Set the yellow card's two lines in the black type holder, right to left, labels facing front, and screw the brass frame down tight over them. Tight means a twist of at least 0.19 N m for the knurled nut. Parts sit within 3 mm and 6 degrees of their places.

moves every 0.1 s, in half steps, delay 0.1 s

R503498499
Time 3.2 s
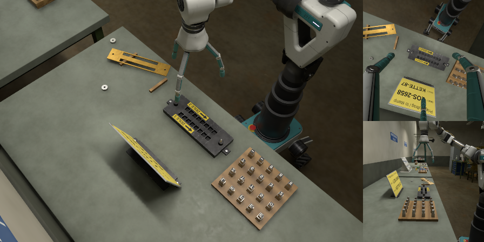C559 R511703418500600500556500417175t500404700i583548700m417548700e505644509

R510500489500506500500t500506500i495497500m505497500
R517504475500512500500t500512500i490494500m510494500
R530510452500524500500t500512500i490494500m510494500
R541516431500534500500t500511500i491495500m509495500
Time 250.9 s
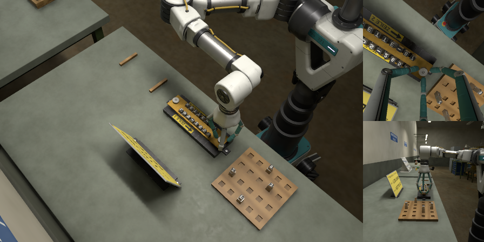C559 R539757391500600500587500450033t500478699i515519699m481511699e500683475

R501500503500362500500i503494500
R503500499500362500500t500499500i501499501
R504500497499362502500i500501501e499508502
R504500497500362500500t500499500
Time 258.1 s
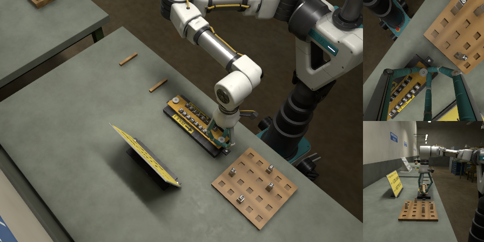C559 R539757392500600500443500418023t500482699i515511699m503517698e501680475

Rt500495500i503502500m495500500
Rt500489500i509504500m483503501
Rt500489500m476501501
Rt500491501i504501501m476499501
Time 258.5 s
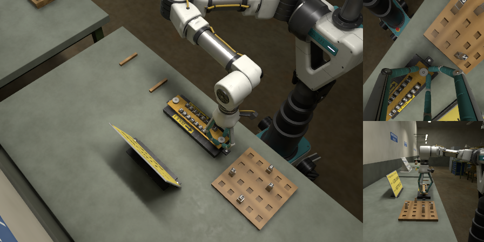C559 R539757392500600500442500418035t500474699i521514699m491518698e501680475

Rt500495500i501500500m482495500
Rt500503500i498498500m497495500
Rm502498501
Rt500504500m504500501
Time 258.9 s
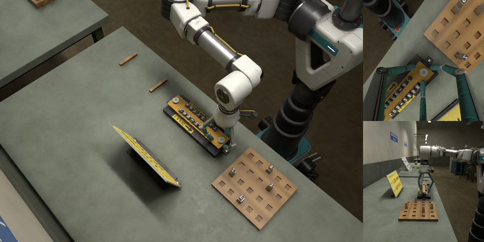C559 R539757392500600500442500418045t500470699i523513699m473513699e501680475

Rt500499500m504500500
Rt500502500i498499500
Rt500506498i492495498m508496498
Rt500508498i491495497m508496498
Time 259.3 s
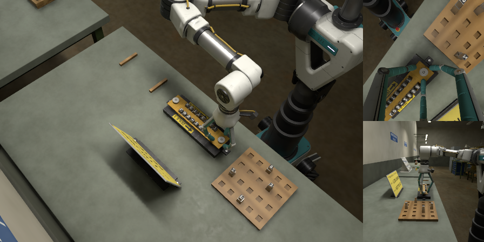C559 R539757392500600500442500418041t500471699i521512699m476513699e501680475

Rt500508499i493496498m507496499
Rt500498502i506503502m496502502
R503498499i508504502
Ri507504502
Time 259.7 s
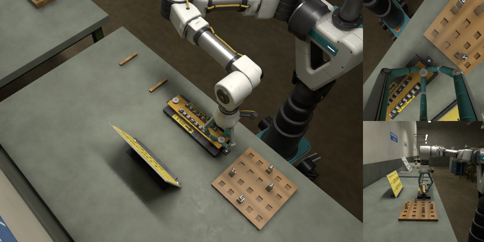C559 R539757392500600500442500418030t500478699i518510699m482511699e501680475

Rt500497501i502501501m497502501
Ri499500500
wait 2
R499502502t500497500
R496502504m498502501
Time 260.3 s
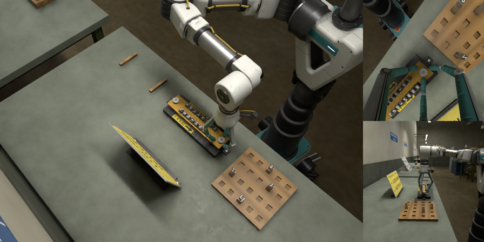C559 R539757392500600500442500418037t500475700i522513700m479512699e501680475

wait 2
Rm497501501
Rm496501501
Rt500501500
hold
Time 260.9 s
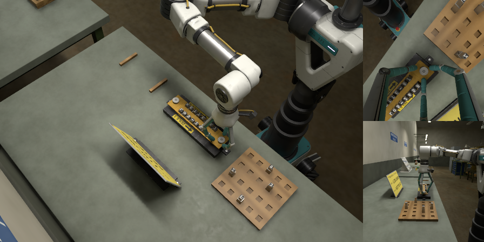C559 R538757392500600500442500418038t500474699i522513700m479513699e500680475

Rt500505500i496497500m503498500
Rm503497500
Rt500505500i496498500m503497500
Rt500505500i499500500m503497500
Rt500505500m504498500
